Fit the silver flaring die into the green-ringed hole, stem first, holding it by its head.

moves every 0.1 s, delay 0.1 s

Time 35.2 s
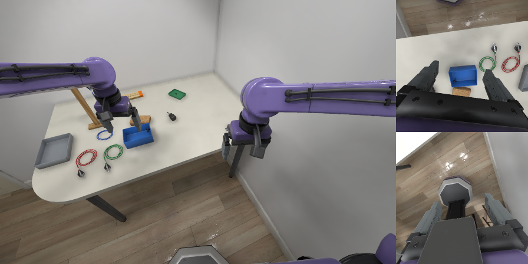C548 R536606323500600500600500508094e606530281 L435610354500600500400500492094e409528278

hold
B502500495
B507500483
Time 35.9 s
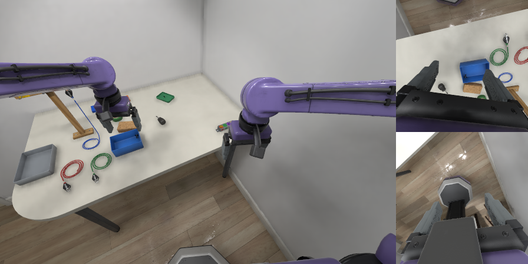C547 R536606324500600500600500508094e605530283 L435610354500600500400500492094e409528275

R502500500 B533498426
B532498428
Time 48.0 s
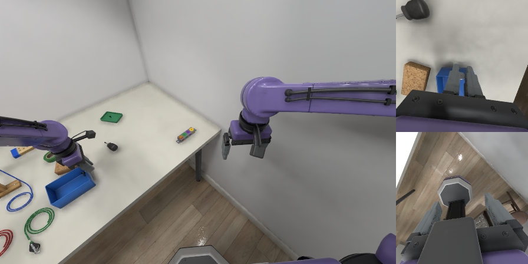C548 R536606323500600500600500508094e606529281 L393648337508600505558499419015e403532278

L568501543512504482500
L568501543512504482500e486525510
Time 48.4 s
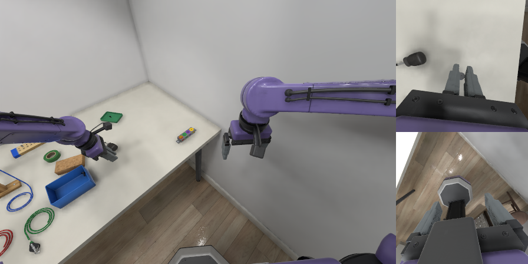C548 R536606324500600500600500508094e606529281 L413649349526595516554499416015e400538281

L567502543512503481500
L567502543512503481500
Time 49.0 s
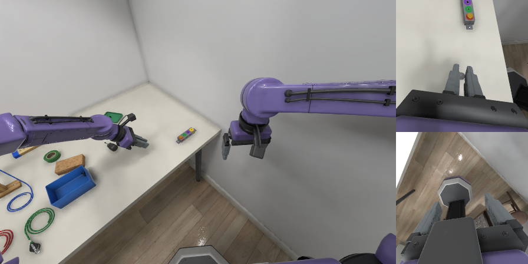C548 R536606323500600500600500508094e606530281 L444650369552580529549499413015e399554289

L566506541511503481500
L563506540510503482500
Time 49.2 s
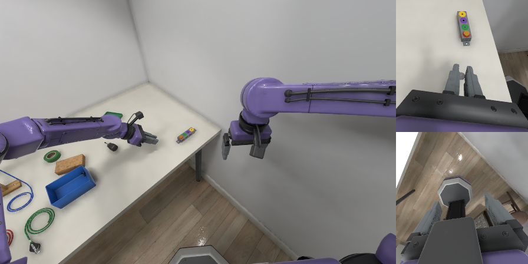C548 R536606323500600500600500508094e606530281 L454651375561573531547499412015e400561293

L553506533508502485500
L539505524506501488500
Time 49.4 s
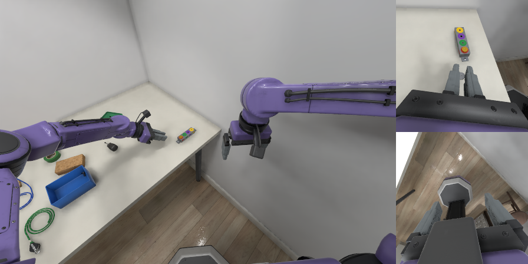C548 R536606323500600500600500508094e606530281 L464651381568565534545500411015e403569297

L523503514
L512502506503500496500
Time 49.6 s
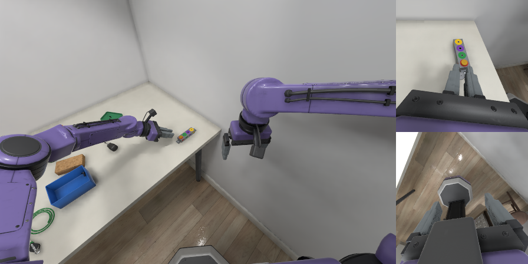C548 R536606323500600500600500508094e606530281 L471652386573559535544500410015e407576299

L505501502
hold
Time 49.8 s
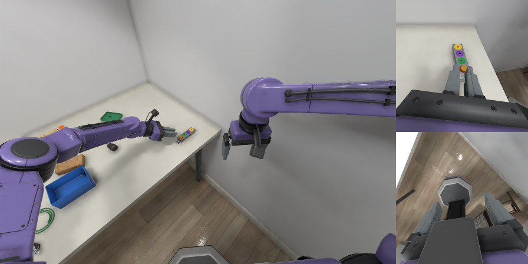C548 R536606323500600500600500508094e606530281 L473652388574556536544500410015e408578300

hold
hold
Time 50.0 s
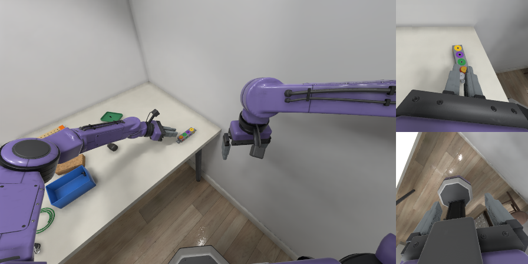C548 R536606324500600500600500508094e606530282 L474653388575556537544500410015e409579300

L506501503
L512501506
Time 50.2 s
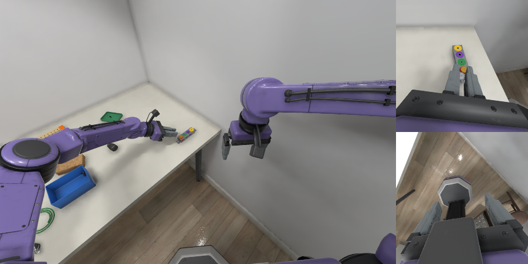C548 R536606323500600500600500508094e606530281 L474653388575556537544500410015e408579300

L523502511
L530502515
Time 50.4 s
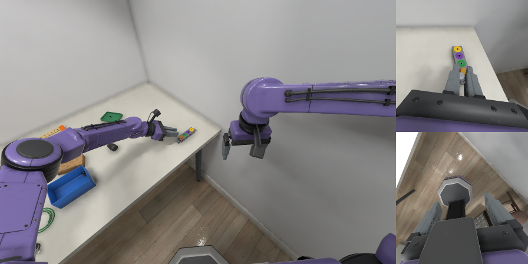C548 R536606324500600500600500508094e606530282 L476653389575556536544500410015e410579300

L532503515
L527504513
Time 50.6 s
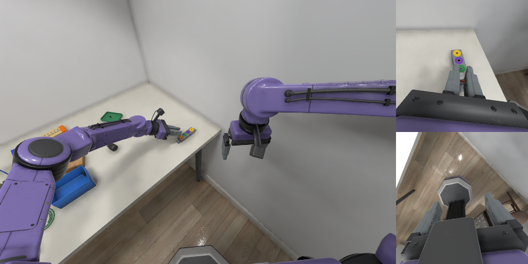C548 R536606323500600500600500508094e606530281 L480653391575556536543500410015e413580302

L518505508
L509505505
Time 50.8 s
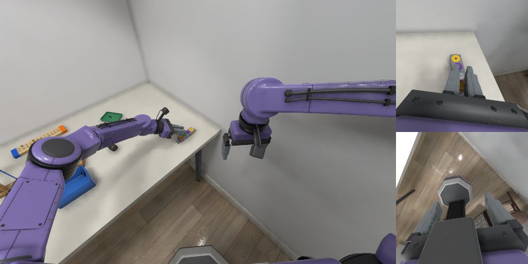C548 R536606323500600500600500508094e605530281 L484654393575556536543500410015e418582304

L504505502500500499500
hold
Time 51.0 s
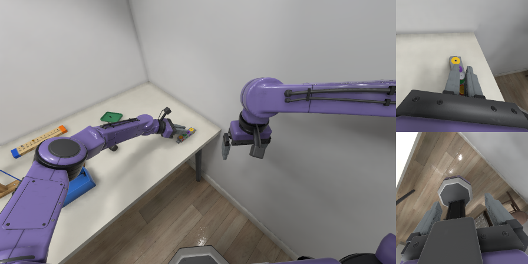C548 R536606323500600500600500508094e606530281 L486655394575556536544500410015e420583304

L501502500
hold
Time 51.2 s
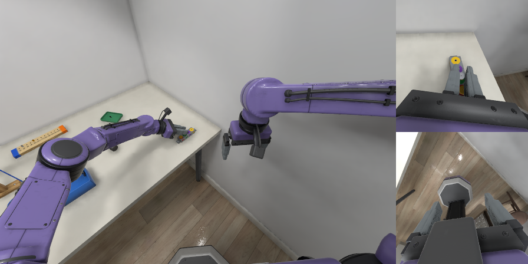C548 R536606323500600500600500508094e606530281 L486655394575555536543500410015e421584304

hold
L500501499
hold
L500502499
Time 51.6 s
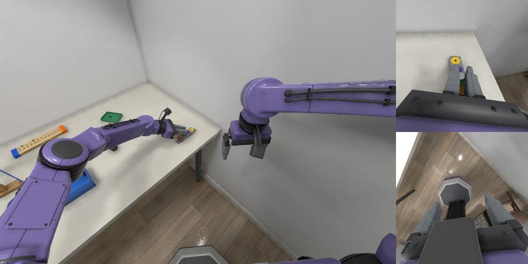C548 R536606323500600500600500508094e606530281 L486656394575555536543500410015e421585304

L500503500
L500503500
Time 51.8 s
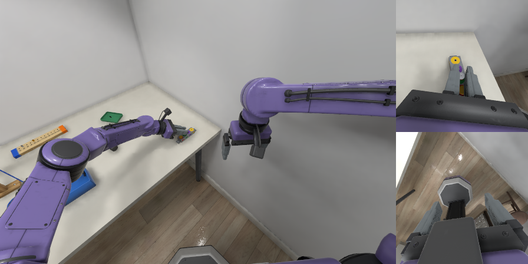C548 R536606323500600500600500508094e606530281 L486656394575555536543500410015e421585304

L500503500
L500503500
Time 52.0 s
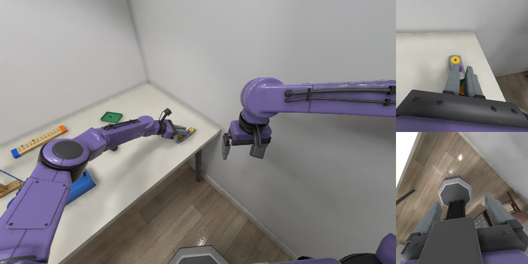C548 R536606323500600500600500508094e606530281 L486656394575555536543500410015e421585304

L500504500
L500504500
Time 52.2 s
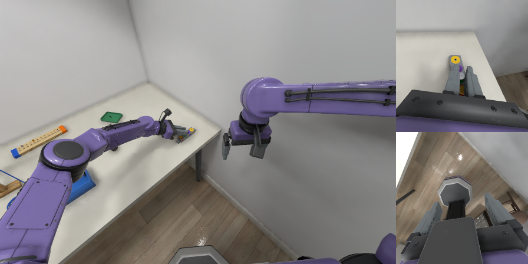C548 R536606323500600500600500508094e606530281 L486657394575555536543500410015e421585304

L500505499
L500505499
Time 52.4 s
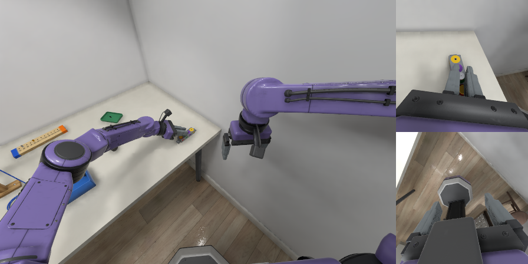C548 R536606323500600500600500508094e606530281 L486657394575555536543500410015e422586304

L500505499
L500504499
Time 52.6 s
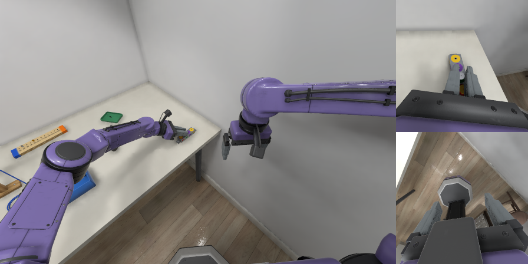C548 R536606323500600500600500508094e606530281 L486658394575555536543500410015e422586304

L500503500
hold
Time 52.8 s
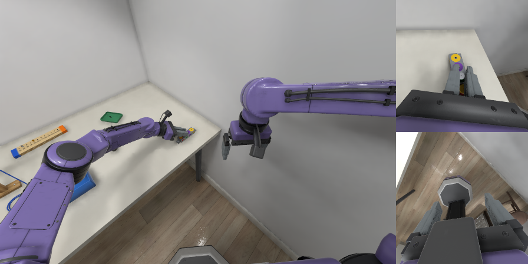C548 R536606323500600500600500508094e606530281 L486659394575555536543500410015e422587304

hold
hold
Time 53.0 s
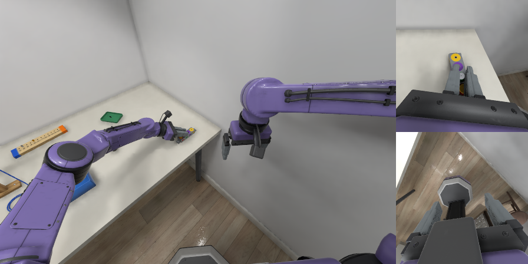C548 R536606323500600500600500508094e606530281 L486659394575555536543500410015e422587304

hold
L500500500500500500510
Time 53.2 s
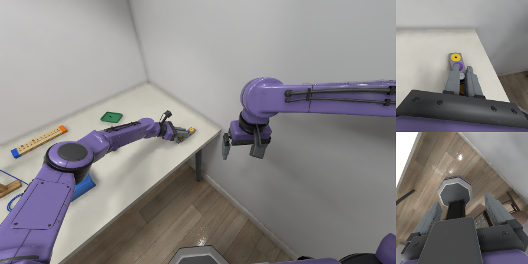C548 R536606324500600500600500508094e606530282 L486659394575555536543500410015e422587304

L500500499500500500506
hold
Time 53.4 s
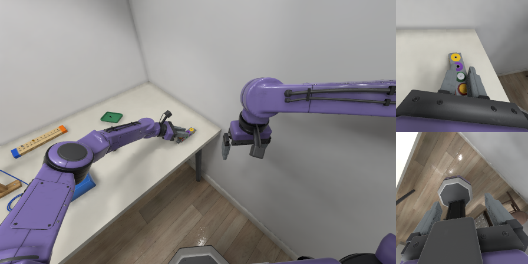C548 R536606324500600500600500508094e606530281 L486659394575555536543500410025e422587304

L500500500
L499498500
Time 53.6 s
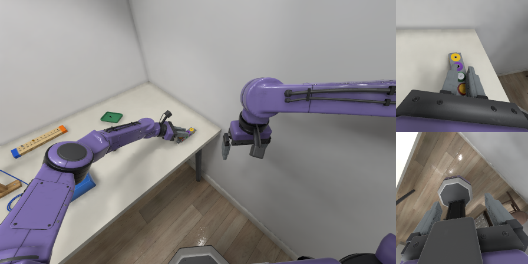C548 R536606323500600500600500508094e606530281 L486659394575555536543500410021e422587304

L499495500
L495487498
L488478494e480481497
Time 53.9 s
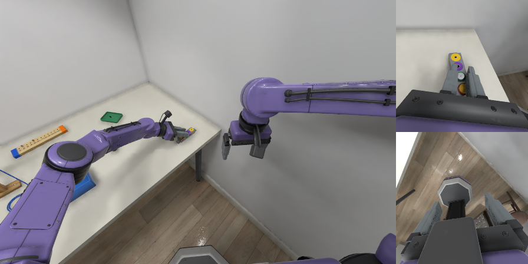C548 R536606323500600500600500508094e606530281 L486659394575555536543500410021e422587304

L478467490500500500513e467472491
L469459484
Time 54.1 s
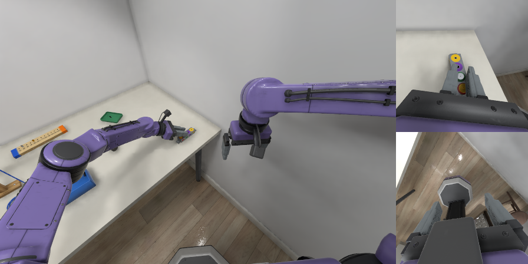C548 R536606323500600500600500508094e606530281 L485656393575555536544500410021e420585304

L465458483500500500518
L469465484
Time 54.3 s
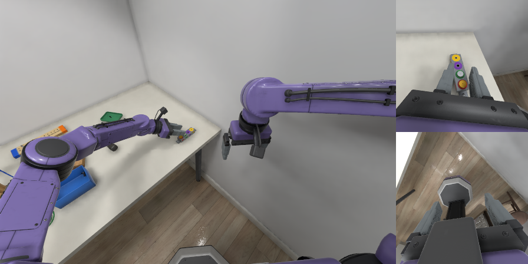C548 R536606323500600500600500508094e606530281 L481651391575555537544500410034e414580302

L478476488
hold
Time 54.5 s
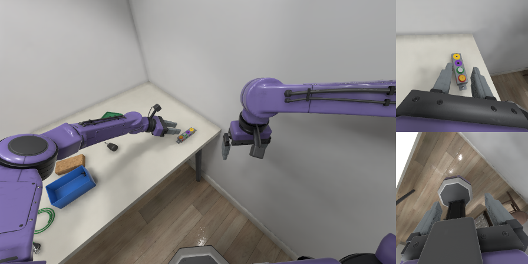C548 R536606324500600500600500508094e606530282 L476645389575555537544500410041e408575300

hold
hold
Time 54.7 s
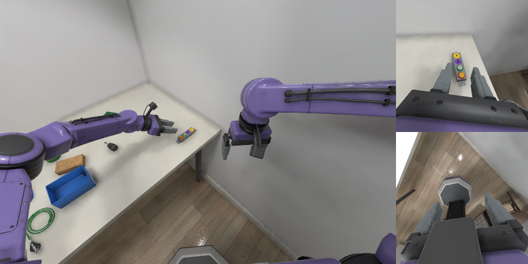C548 R536606324500600500600500508094e606530282 L473642387575555537544500410041e405572298

hold
hold
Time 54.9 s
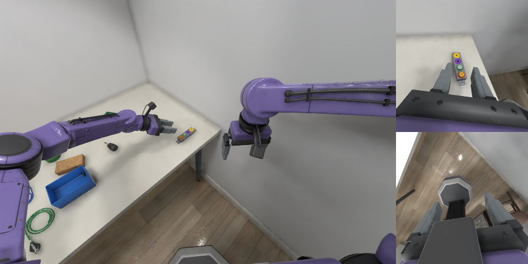C548 R536606323500600500600500508094e606530281 L473642387575555536544500410041e405572298

hold
hold
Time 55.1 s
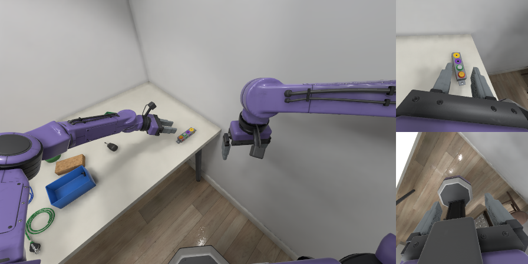C548 R536606323500600500600500508094e606530281 L473642387575555536544500410041e405572298

hold
hold
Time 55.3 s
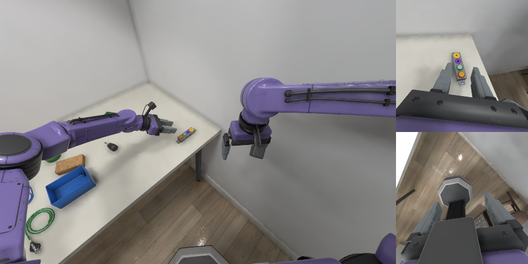C548 R536606324500600500600500508094e606530281 L473642387575555536544500410041e405572298

hold
hold
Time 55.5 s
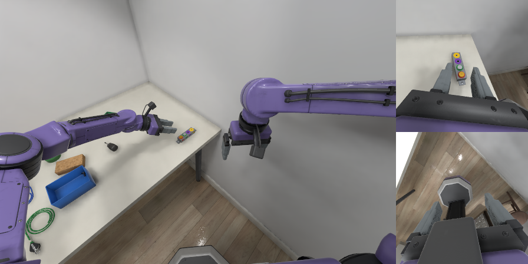C548 R536606323500600500600500508094e606530281 L473642387575555536544500410041e405572298

done
